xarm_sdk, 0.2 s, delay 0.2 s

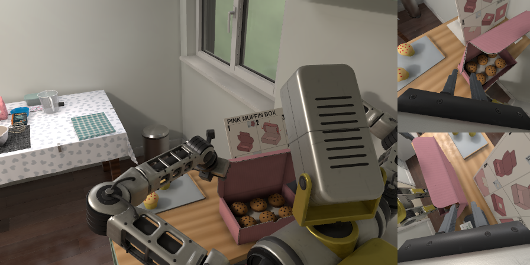R 434 -371 1162, 16 44 -89, 89 -45 -6, 34. L 452 -45 1106, 28 -54 -79, -88 -47 1, 29. Base. Camera -185 471 1711, 72 -50 -48, -57 -82 0
right.set_servo_cartesian([433.7, -371.0, 1161.9, -176.1, -27.5, 61.6])
right.set_gripper_position(259)
left.set_servo_cartesian([451.8, -45.1, 1106.0, 179.6, -37.7, -61.7])
left.set_gripper_position(224)
base.move(0.0, 0.0, 0.0)

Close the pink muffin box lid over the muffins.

right.set_servo_cartesian([440.4, -394.8, 1127.8, -176.3, -36.8, 76.9])
right.set_gripper_position(257)
left.set_servo_cartesian([472.1, -45.4, 1099.8, 178.7, -41.0, -79.0])
left.set_gripper_position(222)
